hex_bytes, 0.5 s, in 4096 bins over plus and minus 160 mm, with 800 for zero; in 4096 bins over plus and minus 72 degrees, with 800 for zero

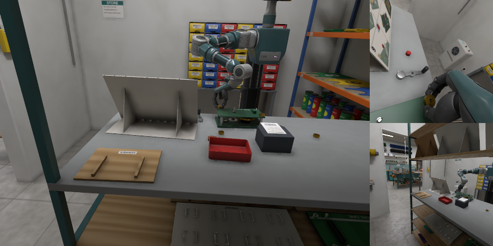R 198 371 1123, 0 100 -2, -71 1 70, 19, tips 14 30 124, 24 63 125, 6 66 125, -10 43 56, -22 42 51. Base. Camera 455, 1 39 92, 100 -2 0

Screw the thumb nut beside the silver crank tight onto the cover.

80F81F8097FC808E51F5280380D7F98008008008037F47FE800800800800800800800800800
